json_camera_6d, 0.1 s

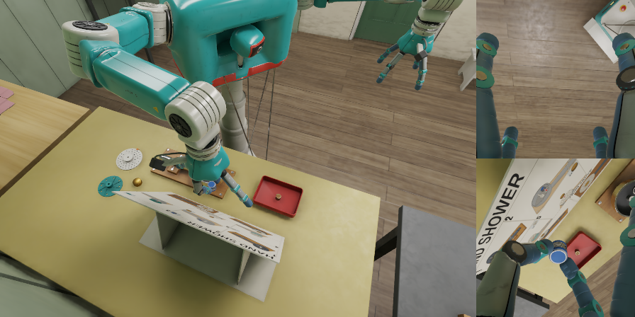R -57 57 545, 2 60 80, 53 -69 49, 14, tips 0 -12 124, 90 0 114, 0 15 123, -93 0 111. L 483 -260 755, 2 58 81, -90 37 -24, 126, tips 0 73 123, 73 0 123, 0 -73 123, -73 0 123. Base. Camera 792, -2 -59 -81
{"right": {"position": [-0.057, 0.057, 0.545], "rotation": [-0.845, -0.417, 0.335, 0.535, -0.686, 0.493], "gripper": 0.014, "thumb": [0.000, -0.012, 0.124], "index": [0.090, 0.000, 0.114], "middle": [0.000, 0.015, 0.123], "ring": [-0.093, 0.000, 0.111]}, "left": {"position": [0.483, -0.260, 0.755], "rotation": [0.441, 0.724, -0.531, -0.897, 0.368, -0.244], "gripper": 0.126, "thumb": [0.000, 0.073, 0.123], "index": [0.073, 0.000, 0.123], "middle": [0.000, -0.073, 0.123], "ring": [-0.073, 0.000, 0.123]}, "base": [0.000, 0.000, 0.000]}

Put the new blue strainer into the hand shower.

{"right": {"position": [-0.060, 0.055, 0.552], "rotation": [-0.845, -0.417, 0.336, 0.535, -0.686, 0.493], "gripper": 0.000, "thumb": [0.000, -0.009, 0.122], "index": [0.093, 0.000, 0.111], "middle": [0.000, 0.011, 0.121], "ring": [-0.094, 0.000, 0.111]}, "left": {"position": [0.483, -0.260, 0.755], "rotation": [0.441, 0.724, -0.531, -0.897, 0.368, -0.244], "gripper": 0.126, "thumb": [0.000, 0.073, 0.123], "index": [0.073, 0.000, 0.123], "middle": [0.000, -0.073, 0.123], "ring": [-0.073, 0.000, 0.123]}, "base": [0.000, 0.000, 0.000]}
